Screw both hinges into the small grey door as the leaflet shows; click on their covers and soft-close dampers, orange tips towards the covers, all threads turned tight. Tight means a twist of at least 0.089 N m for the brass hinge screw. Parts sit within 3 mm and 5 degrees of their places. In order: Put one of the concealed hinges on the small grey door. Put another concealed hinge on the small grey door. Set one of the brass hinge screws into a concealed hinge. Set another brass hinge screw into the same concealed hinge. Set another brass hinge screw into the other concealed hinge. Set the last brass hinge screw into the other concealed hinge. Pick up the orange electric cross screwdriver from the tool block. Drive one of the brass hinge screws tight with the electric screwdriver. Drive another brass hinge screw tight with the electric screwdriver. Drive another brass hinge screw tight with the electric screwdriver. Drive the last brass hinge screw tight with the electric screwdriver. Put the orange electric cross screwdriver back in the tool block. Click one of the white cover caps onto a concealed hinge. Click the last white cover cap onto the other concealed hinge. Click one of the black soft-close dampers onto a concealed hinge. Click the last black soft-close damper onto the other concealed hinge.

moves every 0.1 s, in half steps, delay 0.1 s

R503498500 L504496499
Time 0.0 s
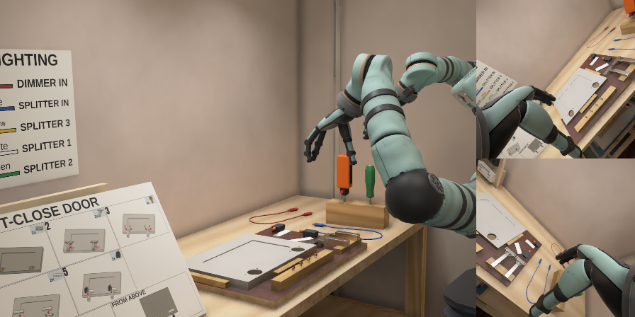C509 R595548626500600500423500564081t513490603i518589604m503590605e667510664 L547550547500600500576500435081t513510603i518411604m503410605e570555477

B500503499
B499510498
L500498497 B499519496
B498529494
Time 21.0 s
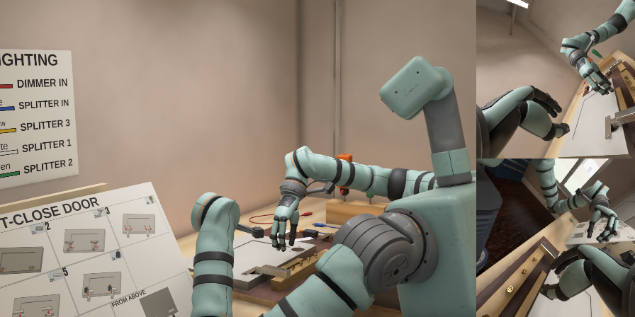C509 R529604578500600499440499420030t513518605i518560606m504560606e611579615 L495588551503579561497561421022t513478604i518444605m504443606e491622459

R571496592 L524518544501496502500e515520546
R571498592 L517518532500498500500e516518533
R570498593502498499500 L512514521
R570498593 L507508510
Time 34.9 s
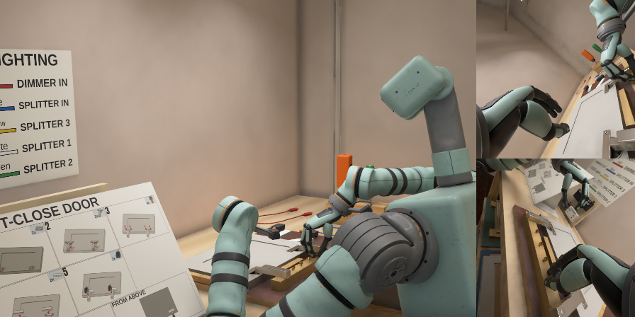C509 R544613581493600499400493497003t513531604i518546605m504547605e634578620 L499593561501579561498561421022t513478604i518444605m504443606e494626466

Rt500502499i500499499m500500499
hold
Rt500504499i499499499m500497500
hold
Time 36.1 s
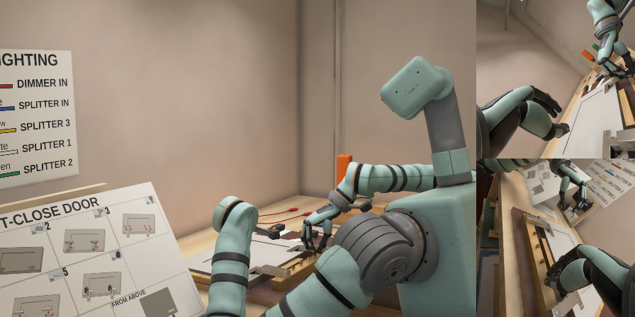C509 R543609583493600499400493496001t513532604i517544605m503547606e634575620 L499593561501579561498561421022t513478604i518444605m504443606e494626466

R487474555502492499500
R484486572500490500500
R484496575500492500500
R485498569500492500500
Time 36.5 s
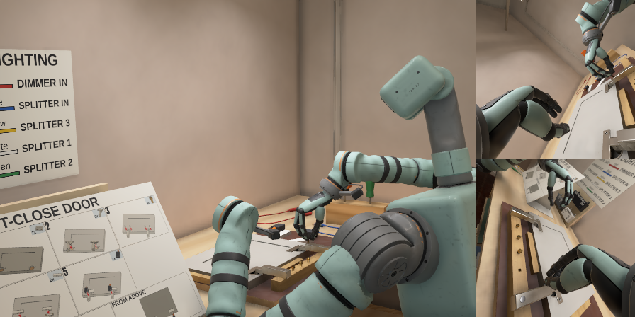C509 R540606597494600499401494490001t513532604i517544605m503547606e636574620 L499594561501579561498561421022t513478604i518444605m504443606e494626466

R487500558501492502500
R489506544501494502500t499502500
R493512529
R499516513
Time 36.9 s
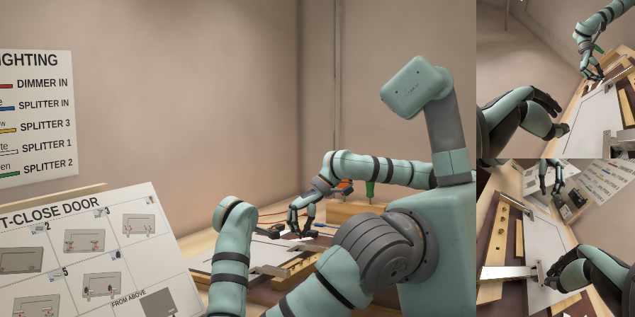C509 R538607607493600499401493485002t513531605i517544605m503547606e635576620 L499593561501579561498561421022t513478604i518444605m504443606e494626466

R501512502
R502504499
hold
hold
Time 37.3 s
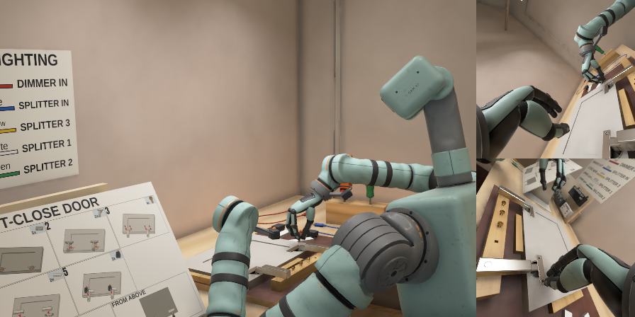C509 R537610609493600499401493485002t513531605i517544605m503547606e635578620 L499593561501579561498561421022t513478604i518444605m504443606e494626466

hold
R500498497500510500500
R500498497500524500500
R500498497500538500500
R500498497500548500500
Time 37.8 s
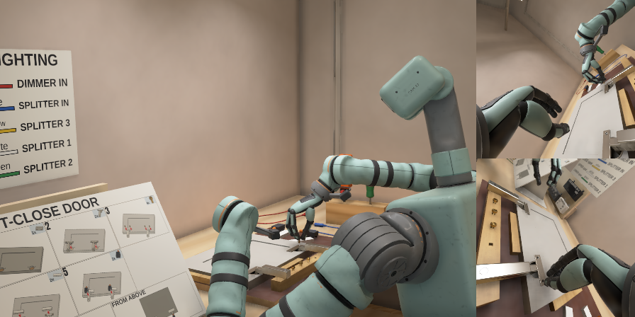C509 R537610608493600500400493498002t513531605i517544605m503547606e636577620 L499594561501579561498561421022t513478604i518444605m504443606e494626466

R500500497500552500500
R499500496501550502500
R499498496501542502500
R500498497500536500500
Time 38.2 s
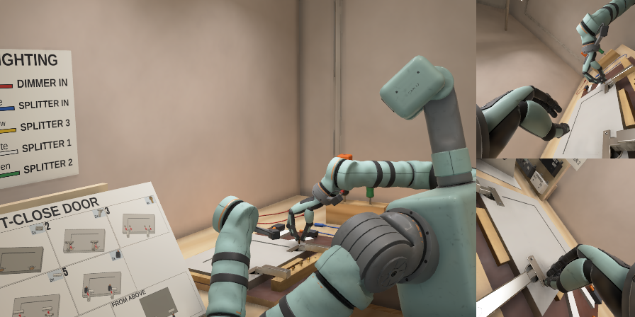C509 R537610608493600503408493538002t513531605i517544605m503547606e633574620 L499594561501579561498561421022t513478604i518444605m504443606e494626466

R502498499502528499500
R502498496500518500500t499503499
R502498496500510500500
R502496499
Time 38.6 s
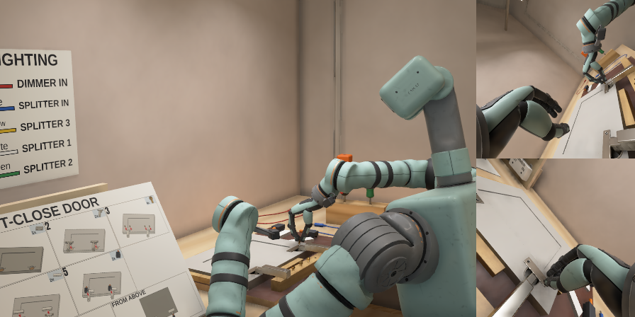C509 R537611608494600504414493551001t513531605i517544605m503547606e631573620 L499594561501579561498561421022t513478604i518444605m504443606e494626466

hold
hold
R502500499
R502502499
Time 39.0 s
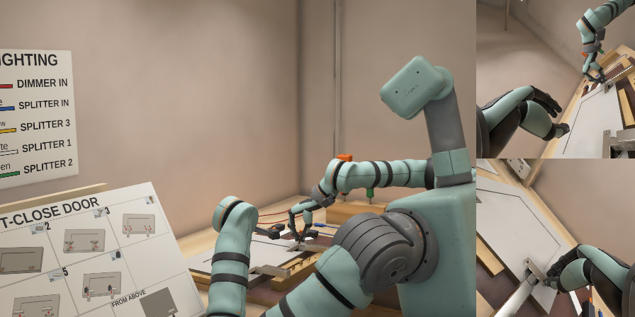C509 R537611608494600504415493552001t512531605i517544605m503547606e630573620 L499593561501579561498561421022t513478604i518444605m504443606e494626466

hold
R500500497
R500502497
hold
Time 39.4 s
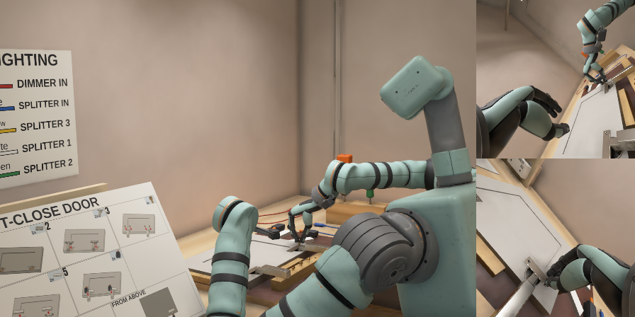C509 R537612608494600504415493552001t512531605i517544605m503547606e630573620 L499593561501579561498561421022t513478604i518444605m504443606e494626466

hold
hold
R502498499
R502500499
hold
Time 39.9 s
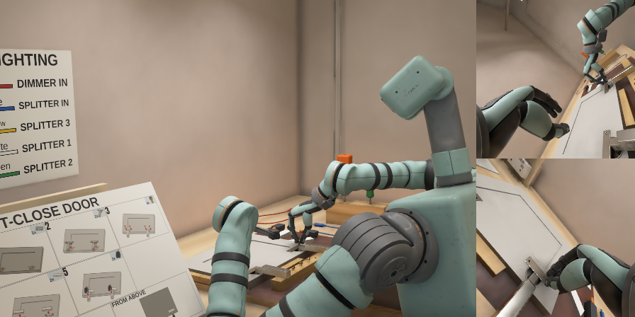C509 R537612608494600504415493552001t512531605i517544605m503547606e630574620 L499593561501579561498561421022t513478604i518444605m504443606e494626466

R502500499
hold
hold
hold
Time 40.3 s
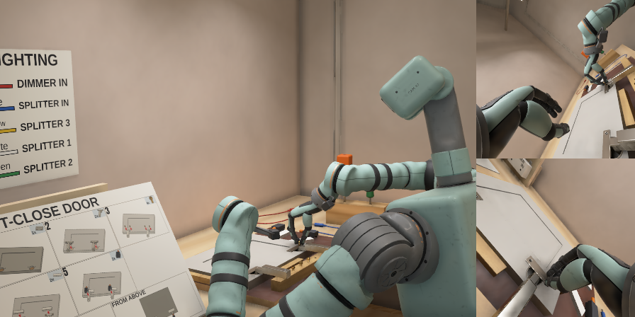C509 R537613608494600504415493552001t512531605i517544605m503547606e630574620 L499593561501579561498561421022t513478604i518444605m504443606e494626466

R504498499
R504500499
hold
R502500499
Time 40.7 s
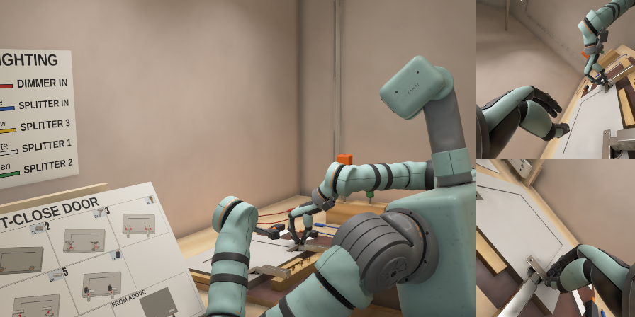C509 R537613608494600504415493552001t512532605i517544605m503547606e630574620 L499594561501579561498561421022t513478604i518444605m504443606e494626466

hold
R503498500
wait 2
Rt500501500i500499500m500499500
Rt500501500i500501500m500500501
Rt500499500m500501500
Rt500498500i500502500m500502500
Rt500497500i500502500m500503499
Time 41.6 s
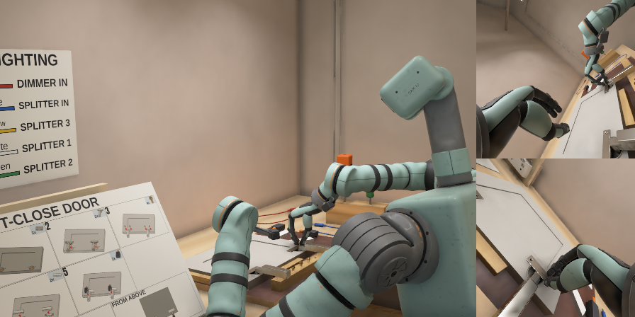C509 R537613608494600504415493552003t513531605i517545605m503548606e630574620 L499593561501579561498561421022t513478604i518444605m504443606e494626466

Rt500497500i500503500m500503500
Rt500495500i500508500m500505500
Ri500509500m500504500
Ri500505500
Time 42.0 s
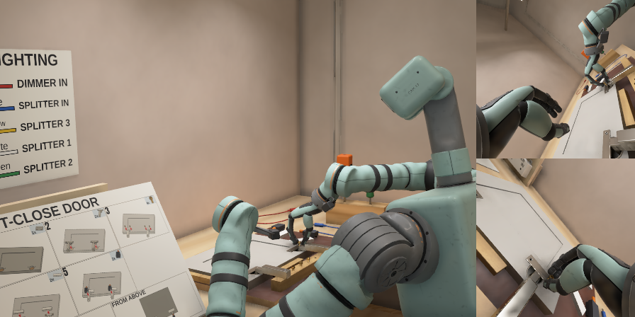C509 R537613608494600504415493552012t513527605i517551605m503552606e630574620 L499593561501579561498561421022t513478604i518444605m504443606e494626466

hold
Ri500499500
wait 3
R502480496500498500500
R503464490500496500500
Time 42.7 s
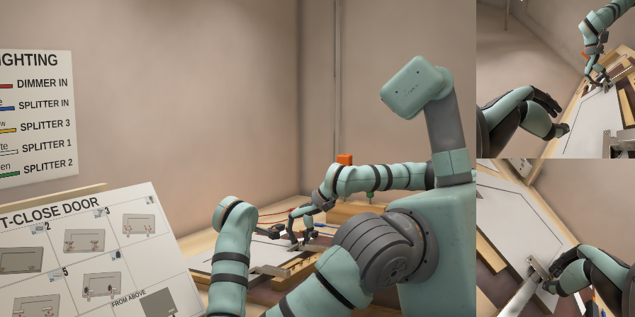C509 R537613608494600504415493552017t513525605i517554605m503554606e630573620 L499594561501579561498561421022t513478604i518444605m504443606e494626466

R504462468499484498500
R503468442499472498500
R505480421500462500500
R507490412498456501500
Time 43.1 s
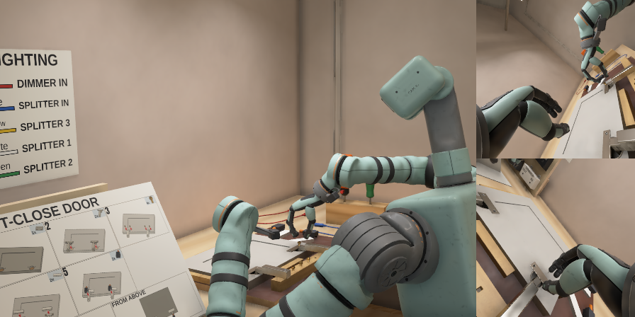C509 R537606599494600503408493538017t513525605i517554605m503554606e629571620 L499593561501579561498561421022t513478604i518444605m504443606e494626466

R506496418498460501500
R504498426500464500500
R504498436499470498500
R503498449499474498500
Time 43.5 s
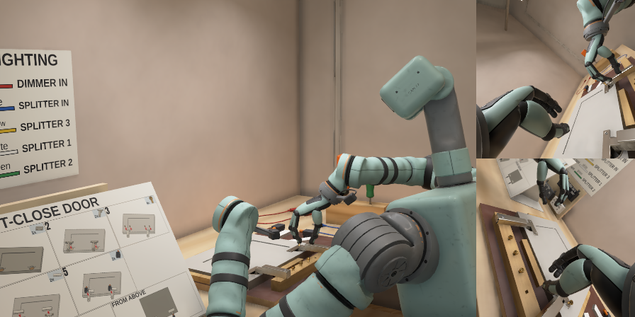C509 R538606584493600501401493512017t513525605i517554605m503554606e627572619 L499593561501579561498561421022t513478604i518444605m504443606e494626466

R504498461498480501500
R505496472498488501500
R502496486500494500500
hold
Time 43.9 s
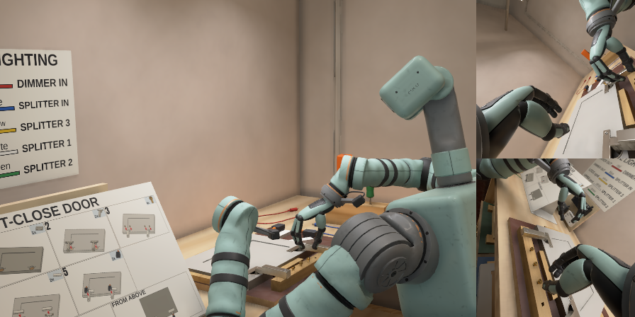C509 R539606575493600500400493498017t513525605i517554605m503554606e624573619 L499594561501579561498561421022t513478604i518444605m504443606e494626466

R502498499
hold
R503500500
R502510499
R503520498
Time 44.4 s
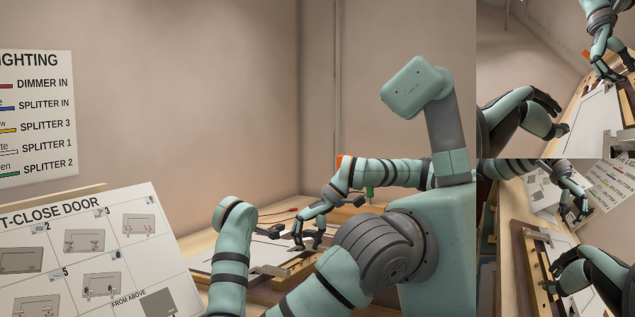C509 R539606574493600500400493497017t513525605i517554605m503554606e624573619 L499593561501579561498561421022t513478604i518444605m504443606e494626466

R503524498
R503522498
R500518497
R500512497
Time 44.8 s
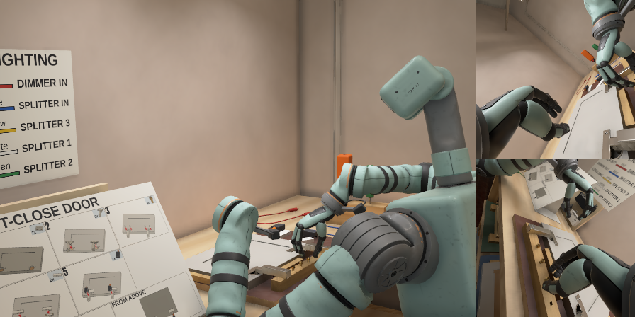C509 R539612574493600500400493497017t513525605i517554605m503554606e624577619 L499594561501579561498561421022t513478604i518444605m504443606e494626466

R502504499
hold
hold
Rt500506500i500495500m500494500
hold
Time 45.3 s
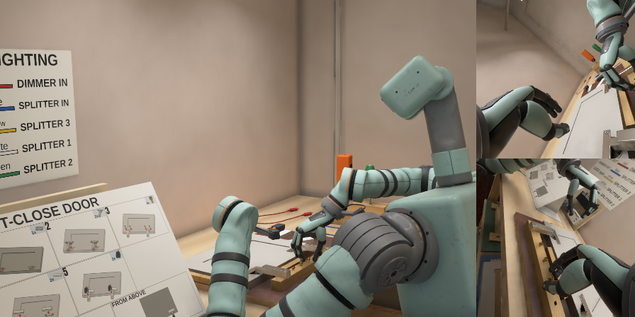C509 R539613574493600500400493497016t513525605i517553605m503554606e625578619 L499593561501579561498561421022t513478604i518444605m504443606e494626466

Rt500507500i500495500m500494500
R502498499t500507499i500495500m500494499
Rt500507499i500495500m500494499
Rt500504500i500494500m501497500
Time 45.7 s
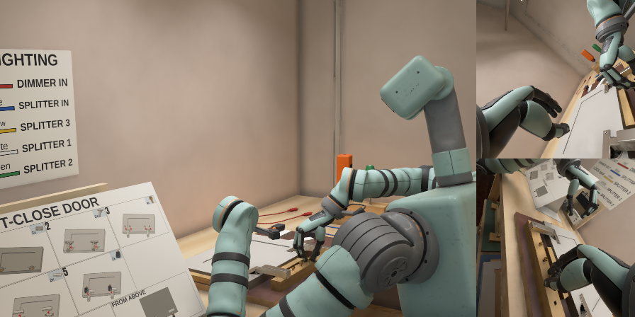C509 R539613574493600500400493497003t513531605i518547606m503546606e625578619 L499593561501579561498561421022t513478604i518444605m504443606e494626466

Rt500504499i500498499m501499499
Ri500499499
Ri500499498
Ri500501499
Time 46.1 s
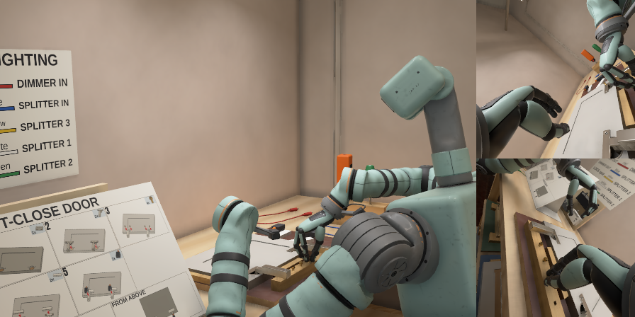C509 R539613574493600500400493497001t513532605i518544606m504546606e625578619 L499594561501579561498561421022t513478604i518444605m504443606e494626466

hold
hold
hold
R502484499
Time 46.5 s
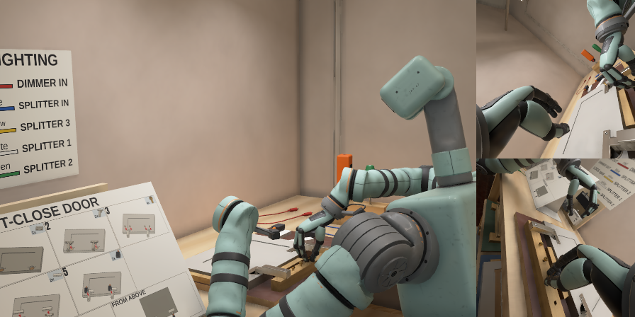C509 R539613574493600500400493497002t513532605i518546605m504547606e625578619 L499593561501579561498561421022t513478604i518444605m504443606e494626466

R500468503
R495462521500496500500e506490501
R487466541500490500500e511496502
R481480560498486501500
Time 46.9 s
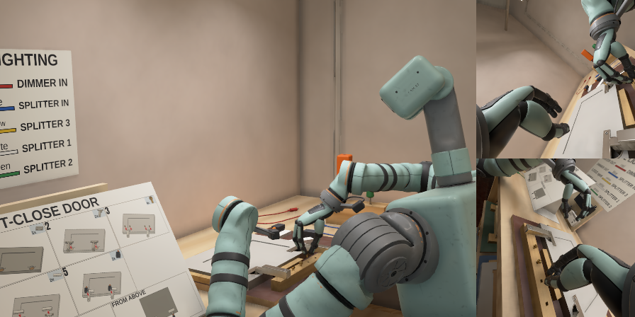C509 R538607577494600500400494494002t513532605i518547605m504547606e626575619 L499593561501579561498561421022t513478604i518444605m504443606e494626466

R478492569498486501500
R478496567501488502500
R482498559501488502500
R486504546501490502500
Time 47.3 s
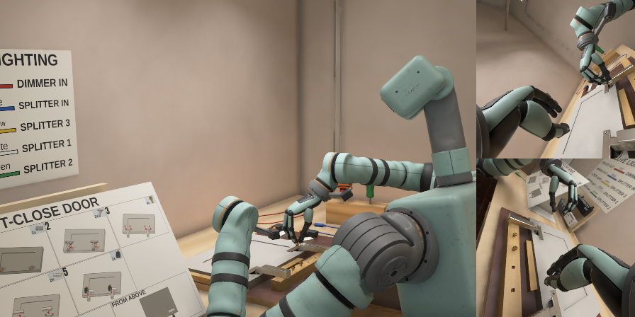C509 R533606590493600498401493485002t513532605i518547605m504547606e627576619 L499594561501579561498561421022t513478604i518444605m504443606e494626466

R490508534501492502500
R494514519
R499516508
R503510500502500499500
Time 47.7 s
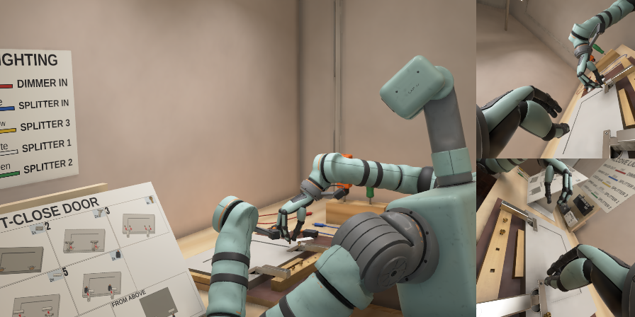C509 R530609599493600498403493479002t513532605i518547605m504547606e627580619 L499593561501579561498561421022t513478604i518444605m504443606e494626466

hold
R500496497
hold
R502496499500502500500
